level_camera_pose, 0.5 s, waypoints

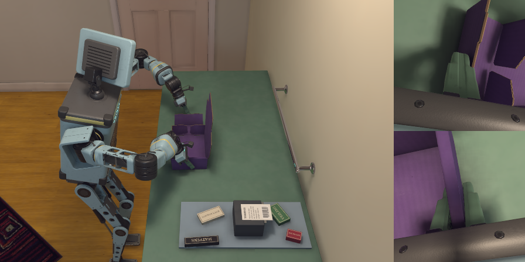R -38 1406 1415, 54 84 -2, 4 -5 -100, 12. L -59 1366 1802, 43 85 -30, 4 -35 -94, 0. Base. Camera 1435, -1 64 77, 100 1 0
R491852604554584498504495400012 L485842701543585470504465406000 B500500500

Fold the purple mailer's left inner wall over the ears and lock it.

R491855604555583496504493400009 L485842693554579472504464407000
